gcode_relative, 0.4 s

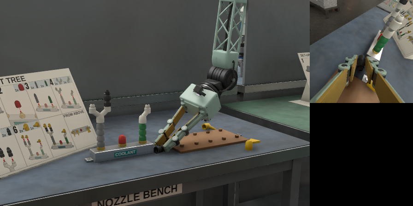R 475 767 833, -15 80 -58, 93 31 19, 27. Base. Camera -731 1467 1263, 86 -47 -21, -48 -88 1

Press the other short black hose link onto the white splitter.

G91 G1 X1.4 Y0.4 Z2.9 A0.0 B0.0 C0.0 S0.1
